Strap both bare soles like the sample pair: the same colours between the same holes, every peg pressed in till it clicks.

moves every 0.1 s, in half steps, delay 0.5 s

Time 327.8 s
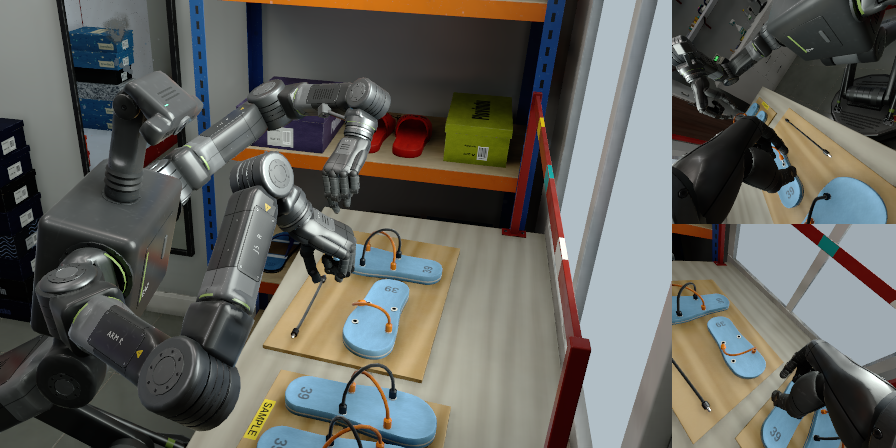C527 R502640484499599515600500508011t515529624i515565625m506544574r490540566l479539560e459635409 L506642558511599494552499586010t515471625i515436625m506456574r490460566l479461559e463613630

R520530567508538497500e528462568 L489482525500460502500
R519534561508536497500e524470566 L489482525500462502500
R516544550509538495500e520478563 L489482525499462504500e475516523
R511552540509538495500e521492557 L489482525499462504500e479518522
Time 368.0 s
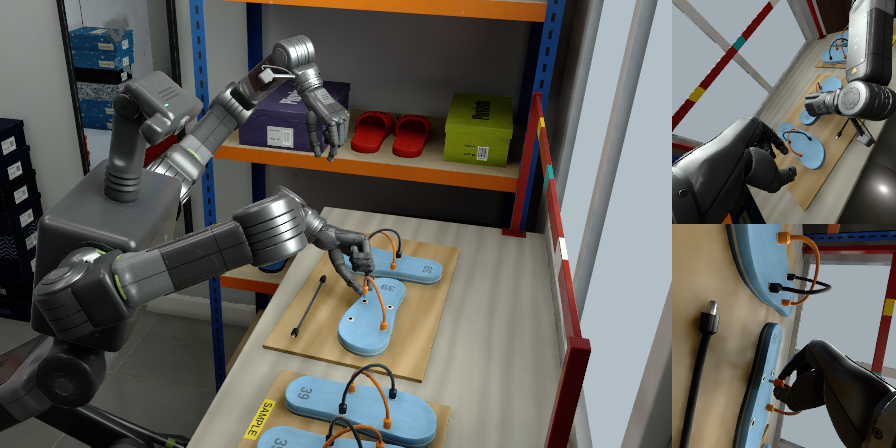C527 R518674529539561431587499549001t515536625i516559626m507545563r490543556l478542551e478617475 L496626586501600499424501564010t515471625i515436625m506456574r490460566l479461559e437622651

R498502498496500499500e503512504
R498506500494500499500e505518507
R498508500e507524505
R498506500e506520501
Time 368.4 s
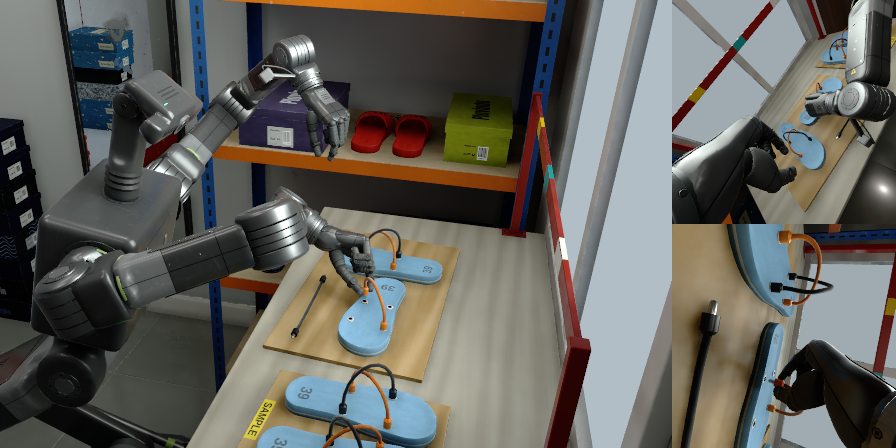C527 R518675529539561431587499549001t515536625i516559626m507545563r490543556l478542551e479618475 L496626586501600499424501564010t515471625i515436625m506456574r490460566l479461559e437621651

R498506498e506522499
R498504498e506522499
hold
hold
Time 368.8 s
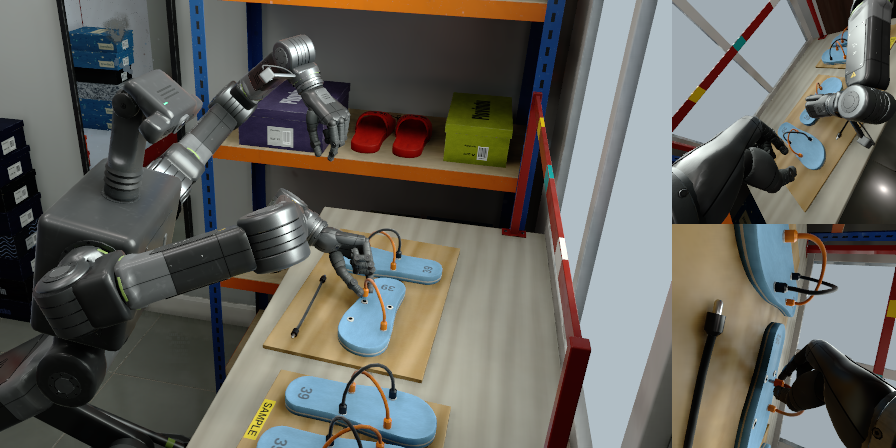C527 R519676529539559429587500549001t515536625i516559626m507545563r490543556l478542551e479620476 L496626586501600499424501564010t515471625i515436625m506456574r490460566l479461559e436621651

hold
hold
R496502498500500498500t503515495i503485495
R496504498501500496500t503520492i503480492e504518499
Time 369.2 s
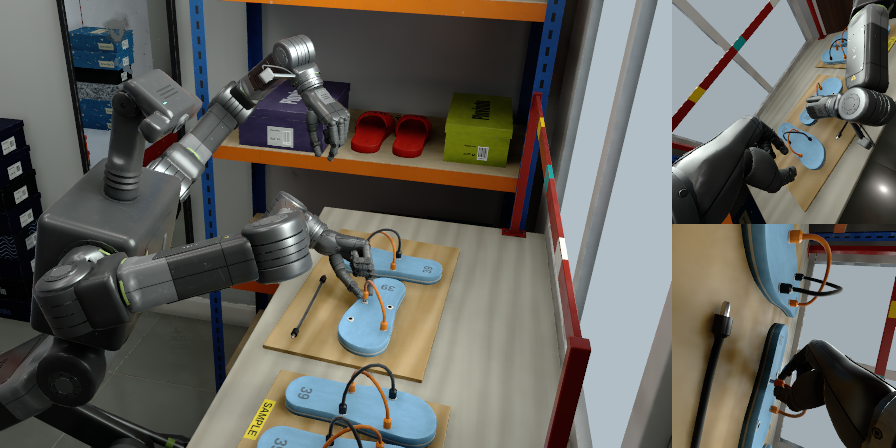C527 R519677529539559429587500549001t514536624i516559626m507545563r490543556l478542551e480624475 L496626586501600499424501564010t515471625i515436625m506456574r490460566l479461559e436621651

R496504498501500496500i503480492e506526497
R499504496502500496500i504479492e506526497
R499504496t505519493
hold
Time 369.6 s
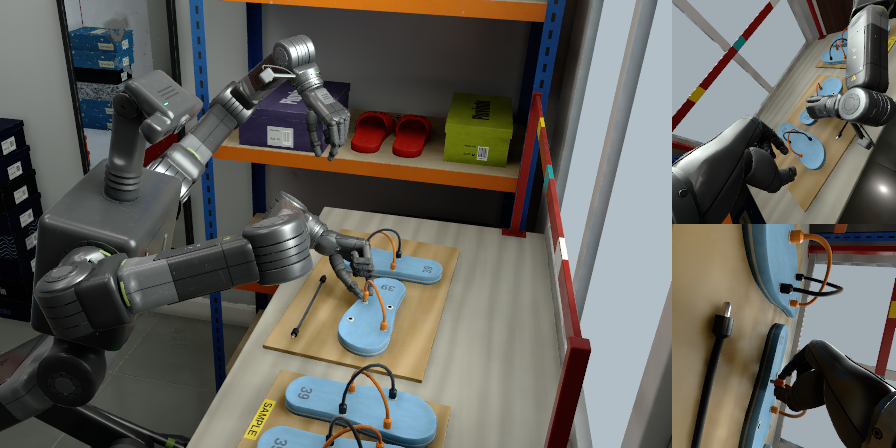C527 R519677529539559429587500549001t514536624i516559626m507545563r490543556l478542551e481625475 L496626586501600499424501564010t515471625i515436625m506456574r490460566l479461559e437621651

hold
Re502510500
R494502497e504520501
Re504522499
